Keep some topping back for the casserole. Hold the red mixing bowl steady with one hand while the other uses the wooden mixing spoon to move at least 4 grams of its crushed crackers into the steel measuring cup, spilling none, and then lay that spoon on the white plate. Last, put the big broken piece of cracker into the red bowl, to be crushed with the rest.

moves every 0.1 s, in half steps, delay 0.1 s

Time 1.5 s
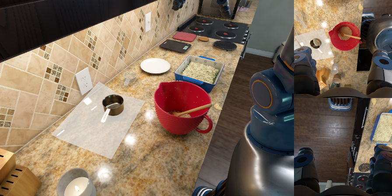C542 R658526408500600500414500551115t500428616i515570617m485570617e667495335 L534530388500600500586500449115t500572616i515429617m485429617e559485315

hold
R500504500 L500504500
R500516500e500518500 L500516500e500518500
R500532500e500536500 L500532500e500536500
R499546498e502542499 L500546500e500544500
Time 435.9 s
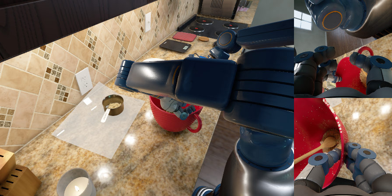C542 R543609396449586494555538574001t500487616i515511620m485512620e619536345 L532587347587549504458578454024t500524608i515477609m485477610e533534291

L496490508477512526500
L497492510478514524500
L497492510478514524500
L496490508477512526500
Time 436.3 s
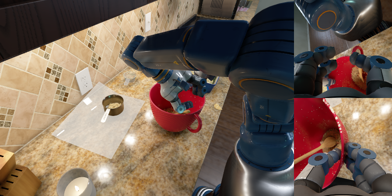C542 R543609396449586494555538574001t500487616i515511620m485512620e619536345 L531585349576564486440560447024t500524608i515477609m485477610e536525299

L496490508477512526500
L496498511478514524500
L495506514478518524500
L495520519479520522500
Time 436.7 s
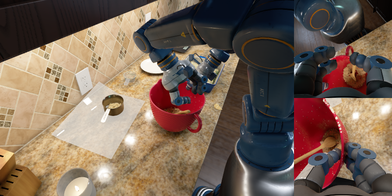C542 R543609396449586494555538574001t500487616i515511620m485512620e619536345 L530584351560573467425537446024t500524608i515477609m485477610e539519308

L494536525479522519500
Rm499496498 L494550528482524516500e501480593
L492558529484526515500e511482608
L492552526485524514500e518486605
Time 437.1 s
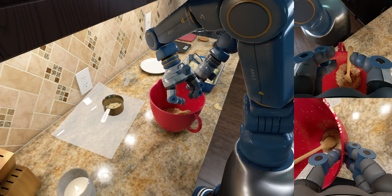C542 R543609396449586494555538574001t500487616i515511620m485512620e619536345 L529593357542574447412518456024t500524608i515477609m485477610e539514325

L494542522489518511500
L496536518492516509500
L495534519492516509500e589496644
L493540523489518511500
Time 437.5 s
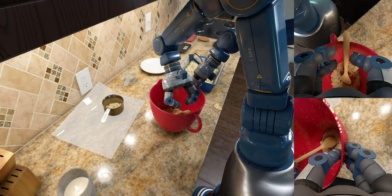C542 R543609396449586494555538574001t500487616i515511620m485512620e619536345 L528603362527571435405508469024t500524608i515477609m485477610e546512349

L494548525487520513500
L495542519490518510500
L496528511495512506500
L498514504497506502500
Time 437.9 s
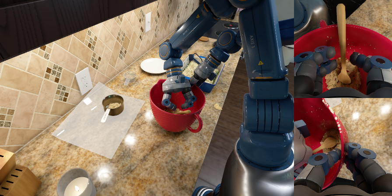C542 R543609396449586494555538574001t500487616i515511620m485512620e619536345 L526612366513566426402498481024t500524608i515477609m485477610e563517378

L500504503498502501500
hold
hold
hold
